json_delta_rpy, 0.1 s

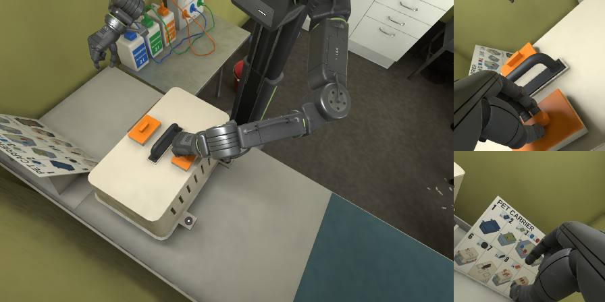R 592 -173 346, 31 3 -95, 94 10 31, 18, tips 12 18 105, 12 61 105, 6 37 62, -8 34 55, -18 33 50. L 581 217 312, 1 -3 -100, -35 94 -3, 7, tips 13 -29 105, 20 -49 105, 5 -50 105, -9 -36 47, -18 -35 43. Base. Camera 753 453 903, -39 -24 -89, -71 69 12

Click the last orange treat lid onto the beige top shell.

{"right": {"position": {"x": -0.4, "y": -0.3, "z": 0.2}}, "left": {"position": {"x": 0.1, "y": 0.2, "z": -2.4}, "grip": 0.00, "thumb": {"thumb_x": -1.4, "thumb_y": 0.6, "thumb_z": 0.0}, "index": {"index_x": 0.5, "index_y": -1.4, "index_z": 0.6}}}
